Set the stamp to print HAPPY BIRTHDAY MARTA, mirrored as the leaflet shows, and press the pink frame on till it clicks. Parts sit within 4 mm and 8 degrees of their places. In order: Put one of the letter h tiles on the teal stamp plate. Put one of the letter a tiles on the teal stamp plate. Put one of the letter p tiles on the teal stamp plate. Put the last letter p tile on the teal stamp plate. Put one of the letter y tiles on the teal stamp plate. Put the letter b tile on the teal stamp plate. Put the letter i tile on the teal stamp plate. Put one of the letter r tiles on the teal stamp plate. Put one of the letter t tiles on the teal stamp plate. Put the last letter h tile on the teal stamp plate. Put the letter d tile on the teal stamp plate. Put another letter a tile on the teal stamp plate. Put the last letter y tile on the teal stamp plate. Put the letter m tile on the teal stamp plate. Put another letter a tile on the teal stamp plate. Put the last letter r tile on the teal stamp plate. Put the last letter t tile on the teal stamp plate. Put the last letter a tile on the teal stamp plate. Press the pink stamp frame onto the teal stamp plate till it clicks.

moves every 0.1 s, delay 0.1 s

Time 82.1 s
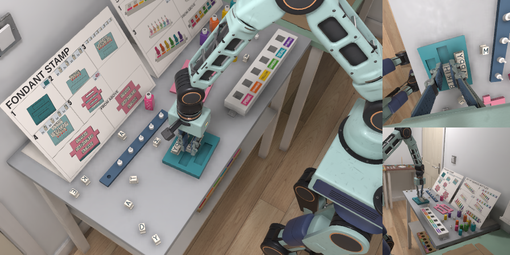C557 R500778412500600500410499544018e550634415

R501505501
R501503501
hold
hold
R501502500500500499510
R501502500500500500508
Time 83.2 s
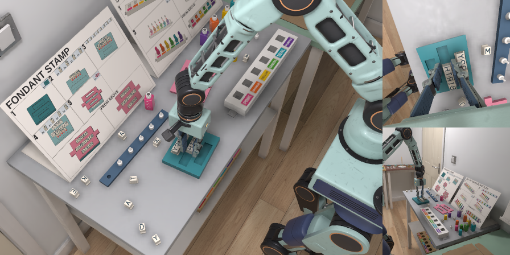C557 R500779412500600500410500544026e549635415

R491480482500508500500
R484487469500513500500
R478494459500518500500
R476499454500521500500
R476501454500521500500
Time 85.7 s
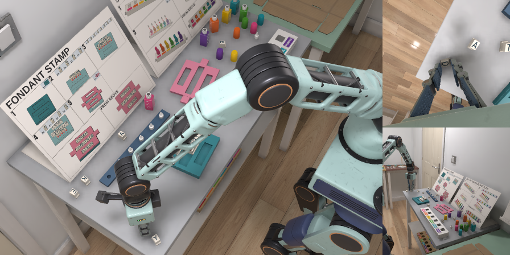C557 R470782356500600500479500598026e534654375

hold
R500500500500500500486
hold
hold
hold
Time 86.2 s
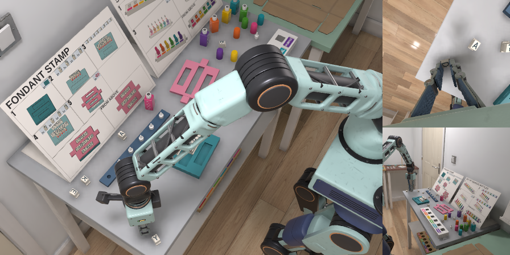C557 R470783356500600500478500598019e534654375

hold
hold
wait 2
R500495500
R500489500
R500484500
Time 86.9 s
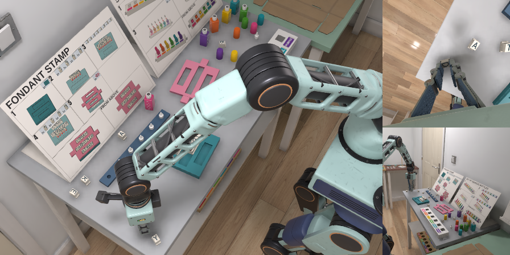C557 R470781356500600500478500598018e534654375

R501482501500501500500
R503477505500506500500
R506475512500514500500
R512482522500527500500
R516492531500538499500
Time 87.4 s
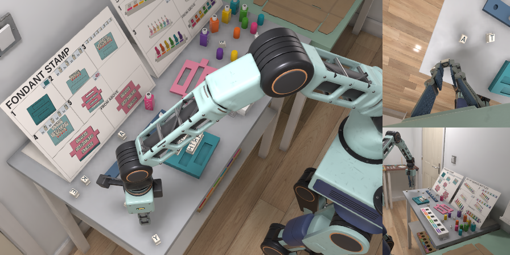C557 R472770360499600500494500600018e539646376

R518498534500542499500
R519499535500544500500
R519500535500544500500
R519500535500544500500
R518500535500544499500
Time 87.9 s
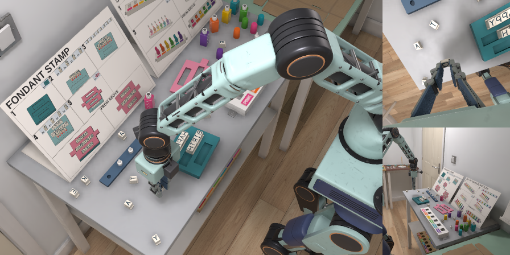C557 R482769379499600500569501572018e545637379

R518500535500543499500
R519500535500543500500
R519500535500543500500
R518501534500543499500
R516503532500540499500
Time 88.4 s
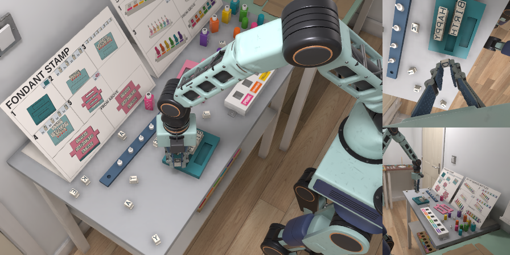C557 R493769399499600500600501497018e549632381

R512508525501530500500
R509513517501520500500
R505516508500510500500
R501515502500503500500
R500510500
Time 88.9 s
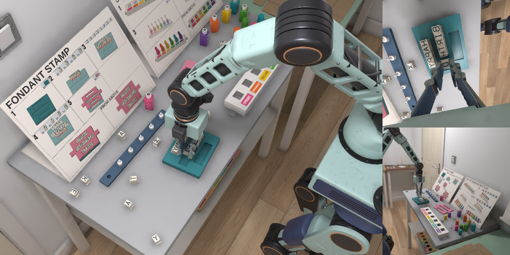C557 R498775409500600500590500456018e547634383

R499506500
R500502500
hold
hold
hold
R500501502
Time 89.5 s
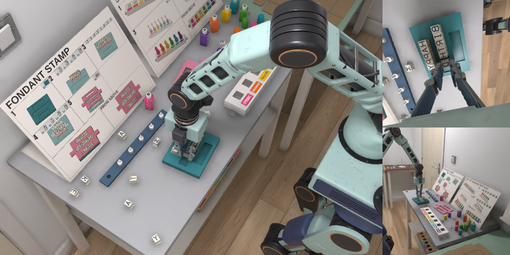C557 R498777408500600500590500456018e545636383

R501502503
R501504503
R501505501
R500506500
R500506500
